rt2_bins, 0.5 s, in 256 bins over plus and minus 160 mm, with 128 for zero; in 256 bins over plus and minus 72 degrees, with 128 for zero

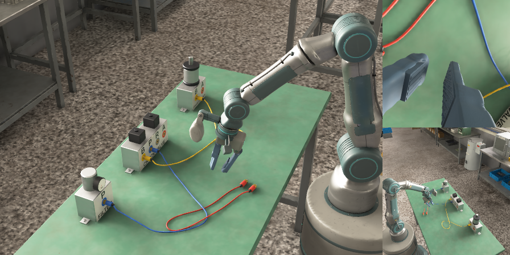R 419 220 87, 23 7 -97, 92 31 24, 23. Base. Camera -301 1374 1180, 47 -67 -57, -82 -57 -1

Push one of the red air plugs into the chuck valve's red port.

0 88 111 108 130 122 95 191 128 128 128
